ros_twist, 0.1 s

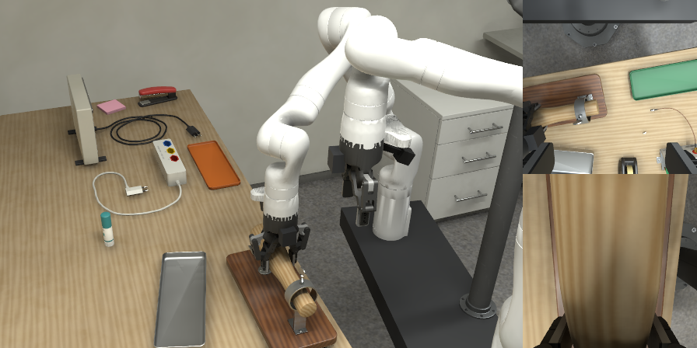R 440 -36 924, 0 -2 -100, -98 -19 0, 55. L 343 154 1196, 0 0 -100, 0 100 0, 85. Camera 686 1100 1886, -15 -83 -53, -99 17 1

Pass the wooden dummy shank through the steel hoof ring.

right_twist: {linear: {x: -0.003, y: 0.016, z: -0.011}, angular: {x: 0.03, y: -0.01, z: -0.01}}
right_gripper: {position: 0.043}
left_twist: {linear: {x: 0.000, y: 0.000, z: 0.000}, angular: {x: 0.00, y: 0.00, z: 0.00}}
left_gripper: {position: 0.085}
